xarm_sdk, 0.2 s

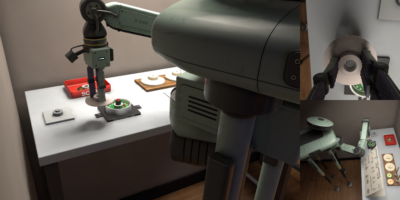R 599 -29 104, 0 0 -100, 95 -33 0, 34. Base. Camera -19 444 446, 59 -68 -43, -75 -66 1
arm.set_servo_cartesian([598.6, -29.4, 103.9, 179.9, -0.2, 71.0])
arm.set_gripper_position(239)
base.move(0.0, 0.0, 0.0)

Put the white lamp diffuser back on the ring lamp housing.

arm.set_servo_cartesian([601.1, -44.6, 105.4, 179.9, -0.2, 92.2])
arm.set_gripper_position(0)
base.move(-0.2, -0.1, 0.0)
